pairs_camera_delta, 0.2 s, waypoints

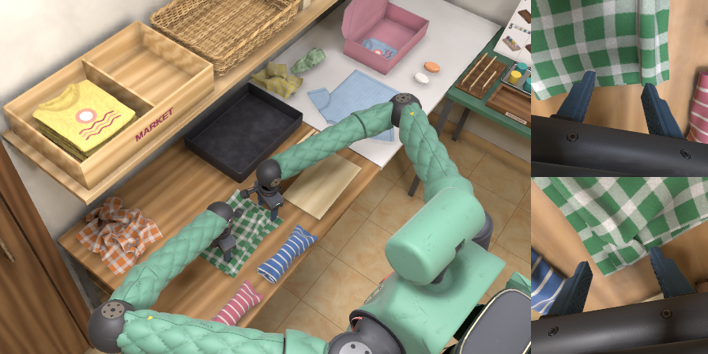R 6 114 1934, -3 60 80, -56 -67 49, 66. L -145 243 1829, -4 61 79, 58 66 -48, 53. Base. Camera 2474, 4 -61 -80

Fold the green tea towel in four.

R: position x=+2 y=+5 z=-9 rotation rx=-0.4 ry=+5.2 rz=+6.7 grip=-4 | L: position x=-15 y=-18 z=+7 rotation rx=-0.4 ry=+5.5 rz=+7.1 | base forward=+0 left=+0 turn_left=+0.0
